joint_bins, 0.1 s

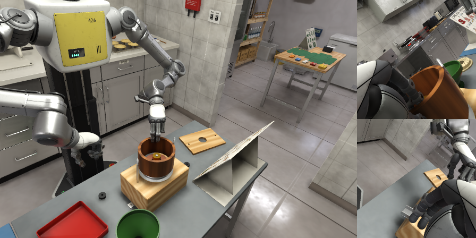R joints 57 71 -71 118 107 -50 -54, 501 -222 264, 0 0 -100, -18 98 0, 35, tips 14 25 134, 26 77 136, 7 76 135, -11 44 71. L joints 25 43 -62 123 -5 -49 56, 541 58 240, 31 -22 -93, -76 53 -38, 4, tips 17 -41 134, 27 -62 136, 7 -61 136, -11 -46 60. Torso joints 888. Base. Camera 1099 -468 865, -53 64 -56, 72 69 10

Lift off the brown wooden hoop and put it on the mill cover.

128 128 128 128 128 128 128 87 128 128 128 128 128 128 128 128 128 128 128 128 132 130 129 134 133 122 128 0 128 128 128 128 128 128 128 129 128 128 128 128 128 128 128 128
